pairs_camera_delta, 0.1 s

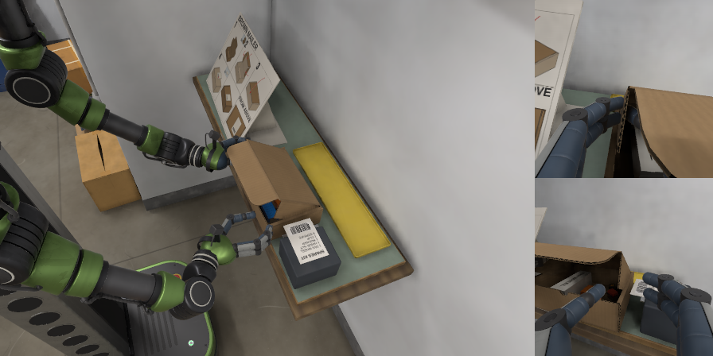R -21 112 861, 79 -42 44, 61 52 -60, 49, tips 0 -34 145, 12 33 147, -12 33 147. L -42 -85 1032, 91 -23 34, 40 69 -60, 0, tips 0 6 143, 12 -7 145, -12 -9 145. Base. Camera 885, 2 -63 -77

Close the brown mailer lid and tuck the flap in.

R: position x=-10 y=-14 z=-10 rotation rx=-16.1 ry=-13.4 rz=-14.7 grip=+1 thumb thumb_x=+0 thumb_y=+0 thumb_z=+0 index index_x=+0 index_y=+1 index_z=+0 middle middle_x=+0 middle_y=+1 middle_z=+0 | L: position x=+0 y=+1 z=+1 rotation rx=+0.2 ry=-0.2 rz=+0.3 thumb thumb_x=+0 thumb_y=-21 thumb_z=-12 index index_x=+0 index_y=+25 index_z=-15 middle middle_x=+0 middle_y=+15 middle_z=-8
